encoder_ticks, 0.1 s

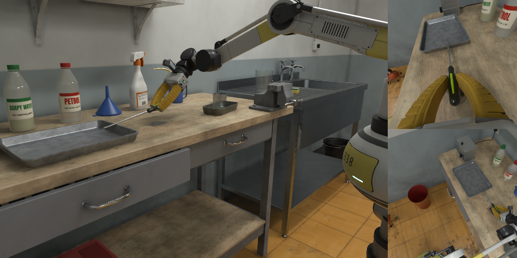R joints 43 75 114 47 89 -88, 729 -401 963, 52 51 -69, 70 -71 0, 18. Torso joints 186. Camera 588 738 1194, 0 -96 -27, -100 0 0
2542,2900,3344,2579,3057,1043,18,186

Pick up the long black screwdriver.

2542,2848,3297,2581,3057,1042,1,186
